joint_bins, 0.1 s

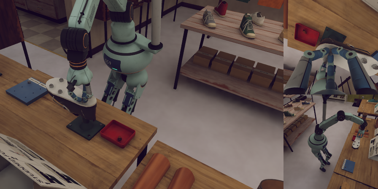R joints -30 41 70 -4 63 119, 524 302 978, -1 0 -100, 4 -100 0, 8, tips 0 -12 146, 10 5 146, -11 6 146. Torso joints 283. Base. Camera 945 901 1561, -64 -47 -61, -63 77 6

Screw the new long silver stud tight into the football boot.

128 129 126 128 130 159 12 128 125 129 131 130 129 125 130 129 128 128 128 128
